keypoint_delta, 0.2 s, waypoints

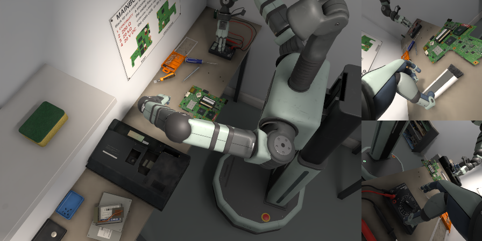R 170 1150 1077, 1 100 -1, -25 -1 -97, 79, tips 13 -5 104, 20 86 105, 5 87 105, -8 34 56. L -112 1144 690, 1 100 -1, -39 0 -92, 39, tips 12 -4 96, 13 -75 97, 5 -37 62, -9 -34 55. Base. Camera 1971, -3 87 49, 100 4 0

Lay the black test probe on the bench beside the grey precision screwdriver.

R504496507517500471481500526t500511500i500490500m500490500r500499500 L500500500502500505500500496t501499499i500500500m500500500r500500499 B500501500
